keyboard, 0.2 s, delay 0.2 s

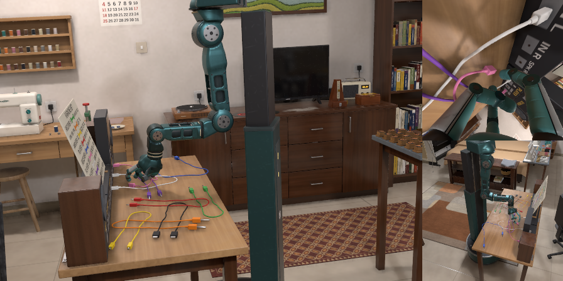R -343 593 1876, -65 65 39, -56 -76 34, 35, tips 0 30 106, 20 12 152, -21 12 153. Base. Camera 628, -1 23 97, 100 5 0

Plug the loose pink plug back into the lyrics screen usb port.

> a1 r2 s4 e1 x1
